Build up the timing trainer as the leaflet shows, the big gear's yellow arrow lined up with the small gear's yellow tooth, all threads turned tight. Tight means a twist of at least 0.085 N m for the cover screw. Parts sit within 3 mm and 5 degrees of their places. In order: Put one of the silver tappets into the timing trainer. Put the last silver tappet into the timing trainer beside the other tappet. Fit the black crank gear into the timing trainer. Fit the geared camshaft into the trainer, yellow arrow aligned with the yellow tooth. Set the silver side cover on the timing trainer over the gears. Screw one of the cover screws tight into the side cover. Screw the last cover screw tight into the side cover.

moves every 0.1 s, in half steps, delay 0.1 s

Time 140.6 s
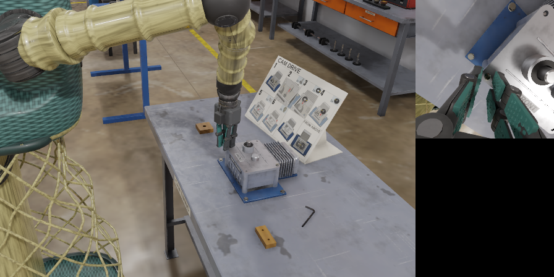C531 R521694567500600500574500433019e509553482

R507500498500438500500
R504500499500468500500
hold
hold
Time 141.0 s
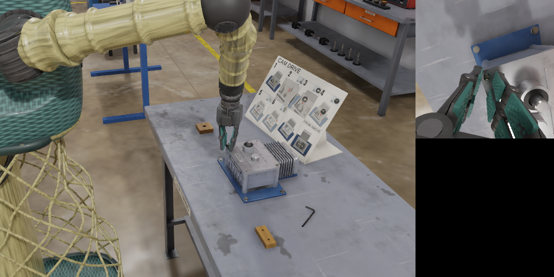C531 R523694566500600500596500473019e509554479

R498498499500500500481
hold
hold
R499500502
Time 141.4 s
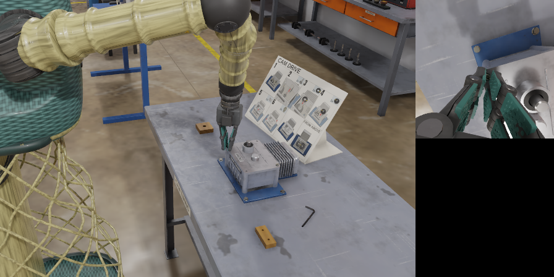C531 R523694566500600500596500474009e509554479

R499500502500504500500
R496500501500530500500e500498506
R493500504500562500500e499492510
R490500506500582500500e500490516
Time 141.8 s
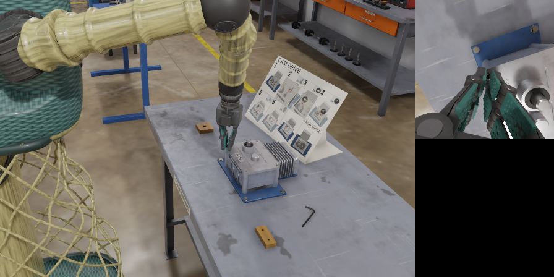C531 R522694566500600500594500465008e509554480

R492500508500592500500e499488518
R491500510500598500500e499486525
R493500510500600500500e499486525
R495500511500600500500e499486525
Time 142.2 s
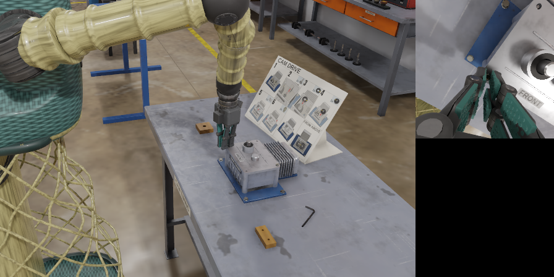C531 R521694568500600500551500414008e509551484

R499500512500602500500e498484529
R501500513502604501500e496482528
R503500511502604501500e496482530
R505500512500604500500e496480530
